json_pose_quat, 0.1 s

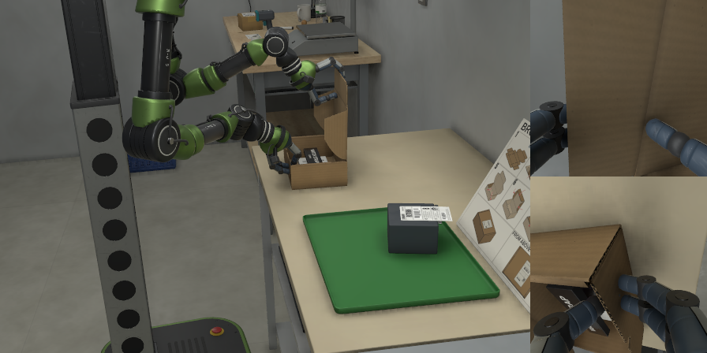R 390 -11 875, 40 33 -86, -90 30 -31, 0, tips 0 -8 144, 12 8 146, -12 8 146. L 581 76 1072, 93 -16 -34, -34 6 -94, 48, tips 0 33 130, 12 -32 131, -12 -32 131. Base. Camera -58 -1780 1589, 19 91 -38, 97 -23 -5
{"right": {"position": [0.390, -0.011, 0.875], "rotation": [0.269, -0.593, 0.759, 0.005], "gripper": 0.000, "thumb": [0.000, -0.008, 0.144], "index": [0.012, 0.008, 0.146], "middle": [-0.012, 0.008, 0.146]}, "left": {"position": [0.581, 0.076, 1.072], "rotation": [0.370, -0.528, 0.627, -0.438], "gripper": 0.048, "thumb": [0.000, 0.033, 0.130], "index": [0.012, -0.032, 0.131], "middle": [-0.012, -0.032, 0.131]}, "base": [0.000, 0.000, 0.000]}

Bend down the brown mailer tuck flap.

{"right": {"position": [0.390, -0.013, 0.871], "rotation": [0.268, -0.592, 0.760, 0.003], "thumb": [0.000, 0.013, 0.132], "index": [0.012, -0.008, 0.139], "middle": [-0.012, -0.009, 0.137]}, "left": {"position": [0.570, 0.078, 1.072], "rotation": [0.415, -0.494, 0.587, -0.490], "index": [0.012, -0.032, 0.130], "middle": [-0.012, -0.031, 0.131]}}
